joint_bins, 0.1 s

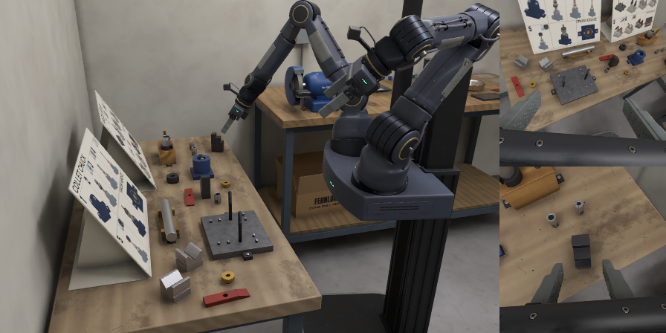R joints 16 28 -17 108 40 4 119, 506 -427 954, 54 -11 -84, -21 -98 0, 52. L joints 30 -40 -6 118 23 69 120, 270 311 1263, 67 -29 -68, -30 -95 12, 110. Torso joints 581. Base. Camera 510 1313 1542, -5 -91 -40, -100 6 0

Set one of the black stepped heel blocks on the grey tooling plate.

131 135 132 124 130 124 127 120 128 128 128 128 128 128 128 255 128 128 128 128
